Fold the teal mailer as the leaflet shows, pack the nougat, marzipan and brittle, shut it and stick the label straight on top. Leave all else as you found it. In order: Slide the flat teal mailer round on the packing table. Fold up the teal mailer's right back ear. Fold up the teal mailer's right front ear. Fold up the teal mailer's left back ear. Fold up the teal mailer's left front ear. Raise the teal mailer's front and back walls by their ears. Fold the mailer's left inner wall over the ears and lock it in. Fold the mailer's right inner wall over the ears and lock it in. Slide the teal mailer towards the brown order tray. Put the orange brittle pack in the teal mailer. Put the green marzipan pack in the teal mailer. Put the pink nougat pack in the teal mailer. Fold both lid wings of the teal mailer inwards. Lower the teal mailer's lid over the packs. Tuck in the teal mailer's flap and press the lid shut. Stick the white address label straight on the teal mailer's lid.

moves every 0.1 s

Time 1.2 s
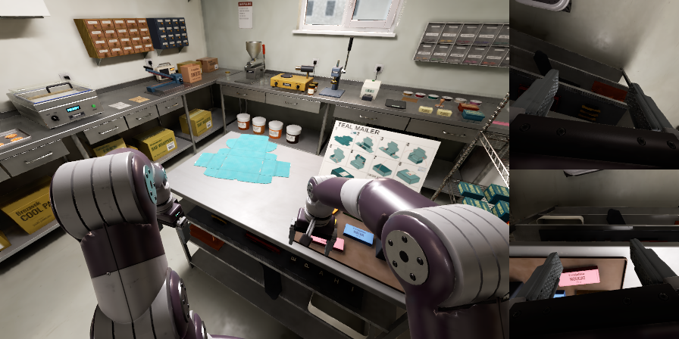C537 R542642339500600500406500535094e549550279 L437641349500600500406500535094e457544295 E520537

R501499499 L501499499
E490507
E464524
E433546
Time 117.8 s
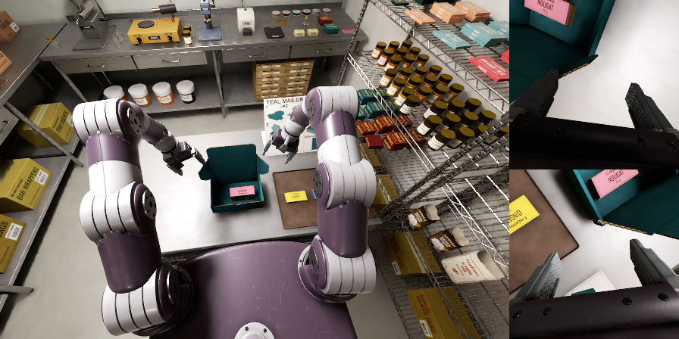C556 R523678384465594496410468529094e542575337 L437678370528596506411528465094e431571321 E492556

R485510503486529508500 L500508508488469487500
R477508499491520505500 L507511507488470487500
R481504497495511503500 L513509505491476490500
R491500497 L520505503495484494500
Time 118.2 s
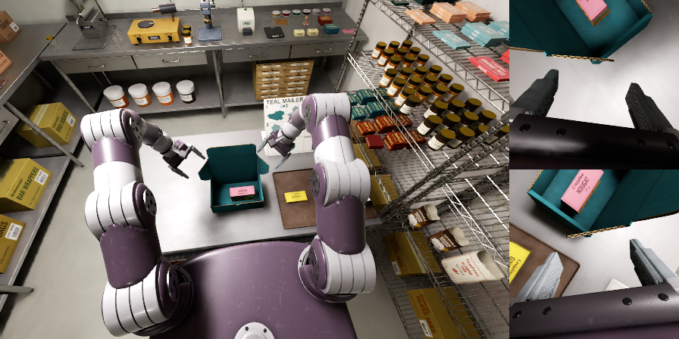C556 R515682385455589494427468561094e542581339 L440683374543590505440532426094e428580324 E492556

R499499498 L519502502498492497500
L510500500
L503499499500500499500
hold
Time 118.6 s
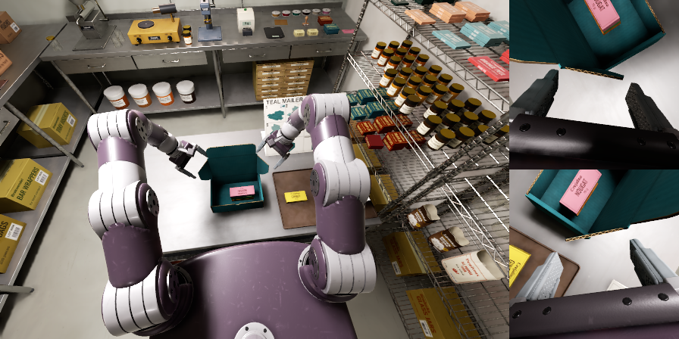C556 R515682385455589494428468561094e541581340 L445683375545589506447532421094e429581326 E492556

hold
hold
R499499496500501500500 L498499499500502501500
R497499492500502500500 L497499499500503500500
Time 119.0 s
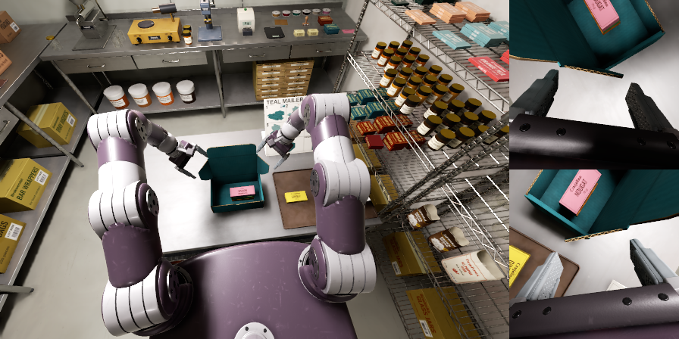C556 R515682385455589494428468562094e541581339 L444683375545589505446532422094e429581325 E492556

R493498491501500502500 L503498497501503498500
R489497491502497504500 L511497494502503497500
R486497492503494505500 L516497495504505496500
R486497493503493505500 L517497496504506496500
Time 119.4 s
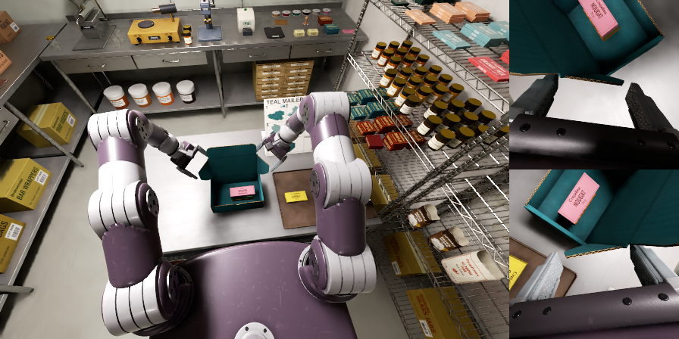C556 R510681382451587495427463558094e540579338 L448683374549587505443537426094e430580325 E492556

R486498493500499506500 L516497497502502494500
R487498493496505506500 L514498497499496493500
R488499493494507506500 L513499497497494493500
R489499493495507507500 L512499497497494492500
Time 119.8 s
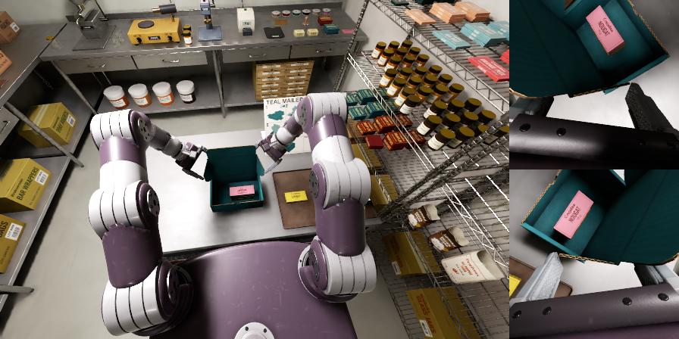C556 R504681379444582494433459562094e539580338 L454682372556582506449541425094e431581326 E492556

R489500492498505507500 L513499495499496492500
R488500490502502507500 L513499493503498493500
R490501485506498508500 L512501489509501494500
R494502484509497508500 L509502487511503495500
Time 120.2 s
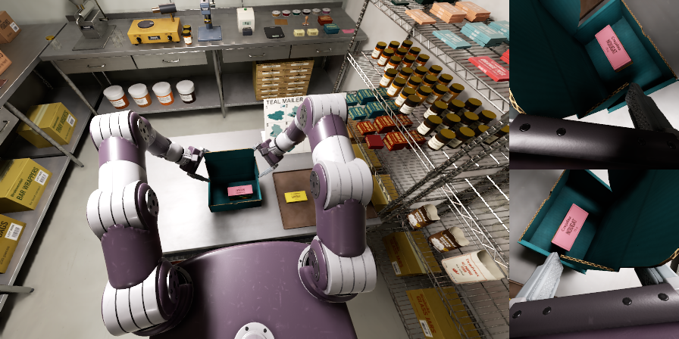C556 R500681375435576498440451563094e539580337 L459682369565575512456550425094e430581325 E492556

R497501488507497505500 L506502490507502497500
hold
hold
L501501500500501501500
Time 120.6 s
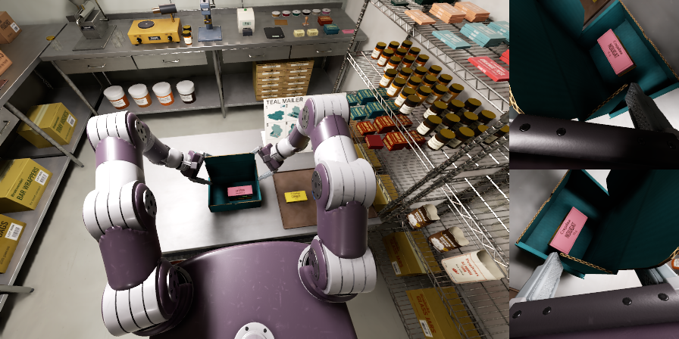C556 R499682373432573501442445559094e540580337 L460683368567572515456555429094e429581325 E492556

R499499499
hold
R498500498501499500500 L500501498501500501500
R491503496505499501500 L498504496504499501500
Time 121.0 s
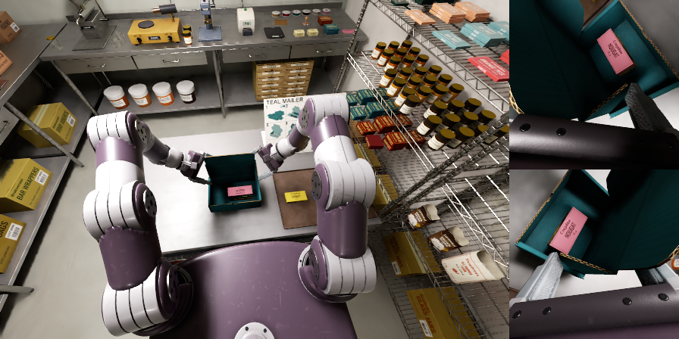C556 R499682373432573501442444559094e540580337 L460683367567573515456556430094e429581325 E492556

R485507492509499502494 L495508493508499500495
R489511487510500502500 L496512489510499501500
R497514486510501500500 L499514487509498502500
R501509490 L501511490505499502500
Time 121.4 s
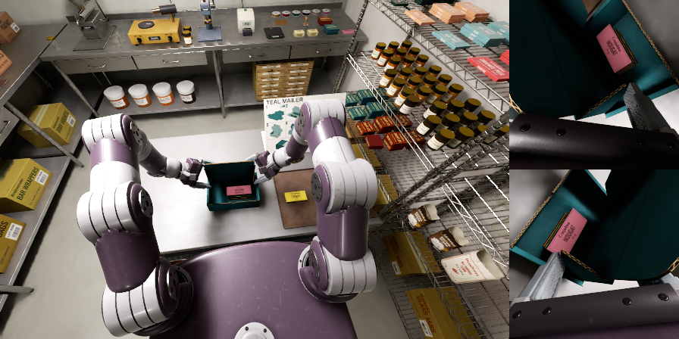C556 R495686370430570512444435551089e538582336 L459687364566570527457565438089e427582324 E492556

R501504496
R500502500500499500500
hold
hold
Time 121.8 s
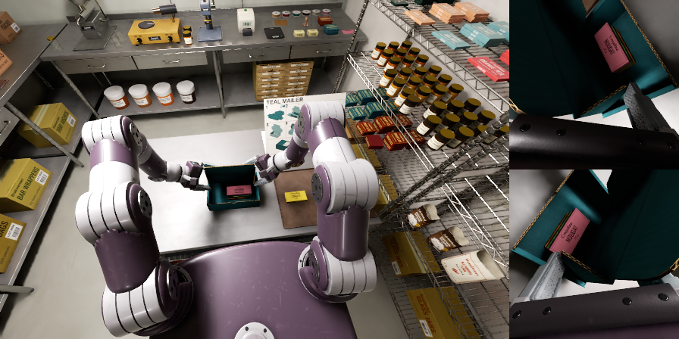C556 R495687369430570513444434550089e538582336 L459688363566570528456566439089e426583324 E492556

hold
R500506496504503499496 L498508497503500502495
R500513492508506499490 L495515495507500502490
R502517490509506499500e496511499 L495520492507498503500
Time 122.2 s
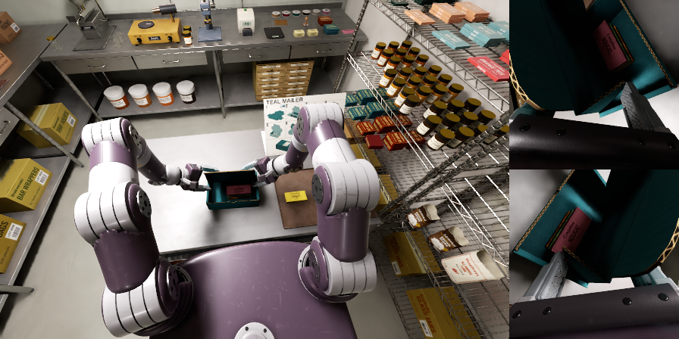C556 R495690367431569520446431548079e536584335 L457691362566569532456569442080e425585324 E492556

R504518491508505498500 L495520491507496505500
R505519492509504496500 L495519492508496506497
R506518493509503494500 L496517493508497508500
R505511495503499490497 L496512494502501510500
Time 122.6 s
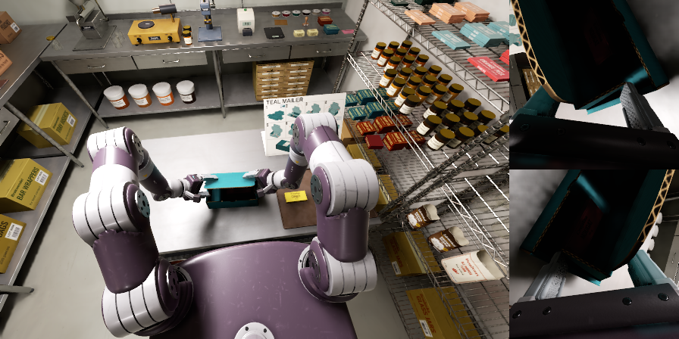C556 R496697364435568532446428543079e535590334 L456698359560568542454572448078e424591323 E492556

R504504496497496488500 L497505495494504512500
R504502496494494487500 L498502496491505512500
R504502496493494486500 L499502496491506513500
R505502495494492482500 L498502495491508517500
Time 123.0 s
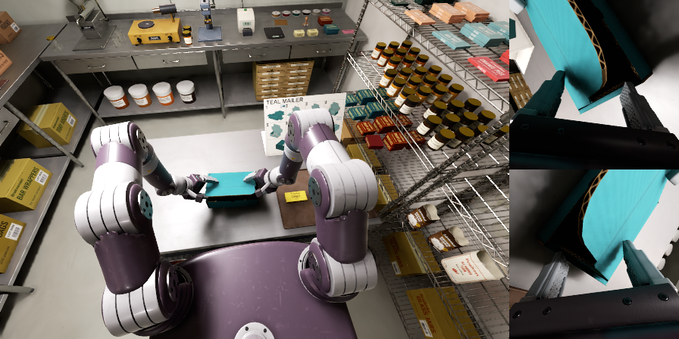C556 R498700362447582524430442542076e531585333 L454701356548581532438558447077e429586323 E492556

R504502495496492483500 L499502496492507516500
L500501497496504509500
hold
hold
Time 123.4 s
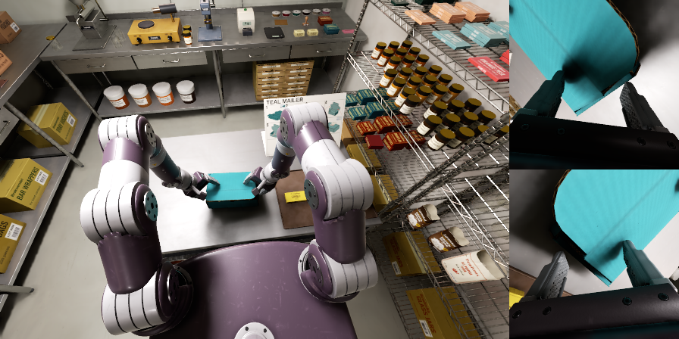C556 R499700361459589517419455538076e527582332 L453701355538590523427544448077e434582324 E492556

hold
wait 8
R502502497498497489500 L500501498498504505500
R503505495496493479500 L499503497497508510500
R502506497497492479500e474498500 L499504498496509511500
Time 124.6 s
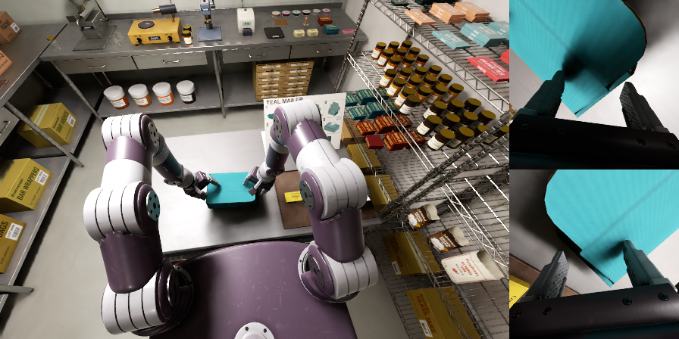C556 R500701360472595512412469536076e521580333 L453702355532593519421537452077e436582325 E492556

R501506498498493482500 L499503498496508509500
R502500495499495489516 L499504497496508510500
R503491482499498500500 L499506497495510513500
R502483466497502511487 L500506497496508512500
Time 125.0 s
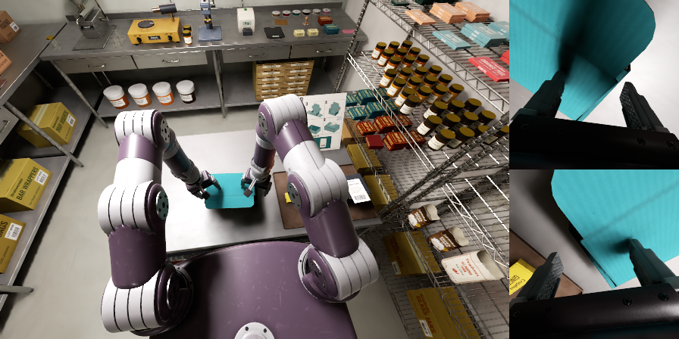C556 R501702358487599508406485529092e517577332 L453704354521597511411524460077e443581327 E492556

R499483447492508518500e539503433 Le508503505
R490487442490510519493
R478493439488510518500
R466502452491508515500
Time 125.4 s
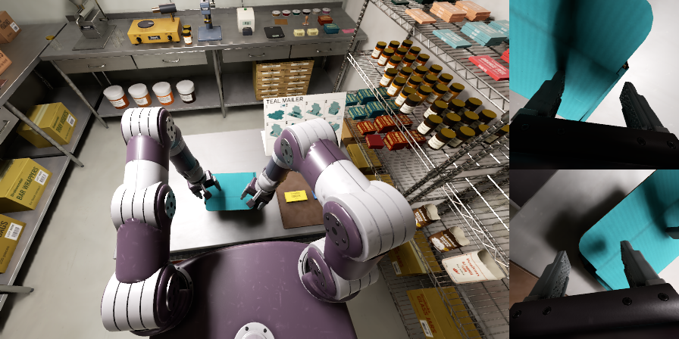C556 R495695337462593501417465543071e526578310 L452704355514599508408516464077e444581329 E492556

R464515480496503507500 L499500499
R471522495 L499496505500503499516
R486523499499500501500e489522508 L499488513502507498500e498498500
R497520498e496518508 L508486522503509497494
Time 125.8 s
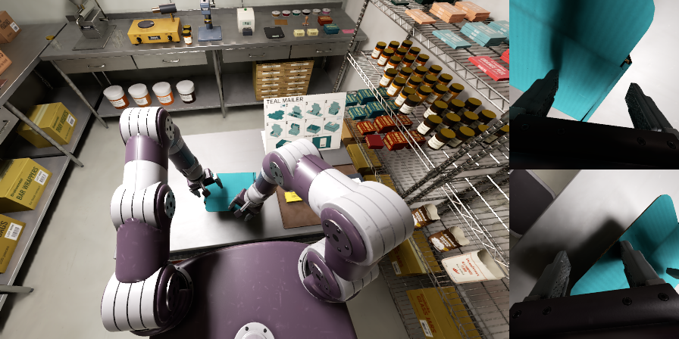C556 R483703332457590499420462546071e521587309 L452702357516598508407518469093e444580328 E492556

R501516497e497515506 L525492532502509498500e503501501
R501511497e498510504 L538499539501509499500
R501505498 L543502542501509499500
R501501499 L543503543501509498497
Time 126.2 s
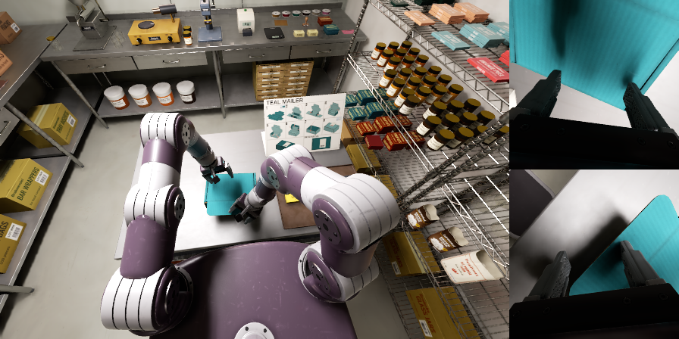C556 R483710332456590499420461546071e519593311 L467702374520598507404521483088e452588332 E492556

L542503543501509498500
L538510537502508498500
L528528522502505498500
L518536510501503499500
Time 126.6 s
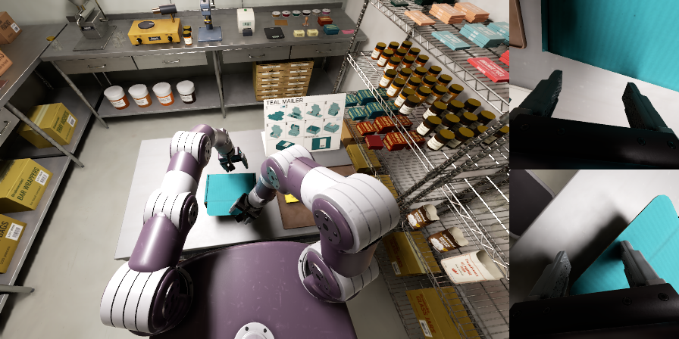C556 R483710331456590499420461546071e519593310 L482709389523597505403523494085e460607334 E492556

L509531502501501499500
L504520499
L501508498
hold
